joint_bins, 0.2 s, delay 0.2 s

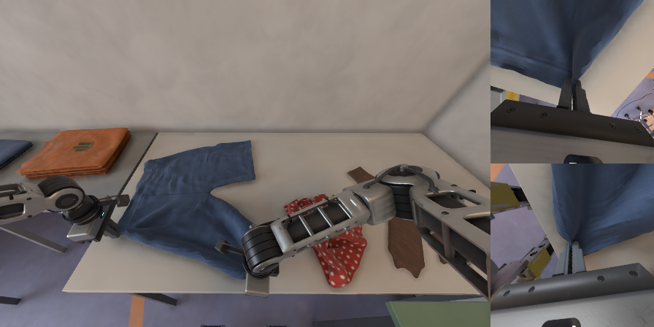R joints 62 19 -110 121 52 -81 26, 222 -29 817, 0 0 -100, 99 -11 0, 4. L joints 86 79 -123 110 75 -56 -47, 325 393 833, 0 0 -100, -99 -15 0, 5. Torso joints 470. Base. Head 0 46. Camera 121 0 1344, 70 0 -72, 0 -100 0

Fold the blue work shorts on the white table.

135 130 136 137 139 120 129 0 132 130 132 130 131 121 122 5 128 128 128 128 128 128
